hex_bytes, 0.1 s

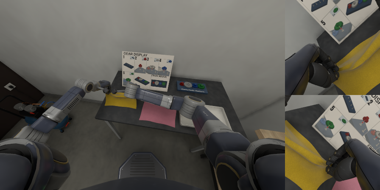R -72 574 439, 1 100 8, -3 -8 100, 0, tips 16 35 124, 22 49 125, 4 46 125, -13 47 121, -28 49 110. L -260 574 469, 1 100 8, -31 8 -95, 0, tips 16 -33 123, 21 -47 124, 5 -44 124, -13 -47 121, -28 -49 109. Base. Head 0 53. Camera 668, 0 80 60, 100 0 0

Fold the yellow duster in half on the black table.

7EF87278E7CA7FB800FFF8008008008008008008008008008008008008008008007EB78E7848357F581CFFF800800800800800800800800800800800800800800800800800800800800
